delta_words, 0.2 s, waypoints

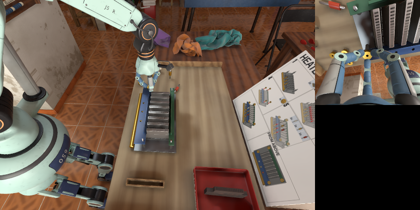R -51 473 499, 0 100 0, -73 0 -69, 19, tips 0 -17 146, 15 9 146, -16 9 146. Base. Camera 566, -3 77 64, 100 3 0

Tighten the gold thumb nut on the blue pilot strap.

R up 4 ccw 1 close 15t500500500i500500500m500499500 B500500500
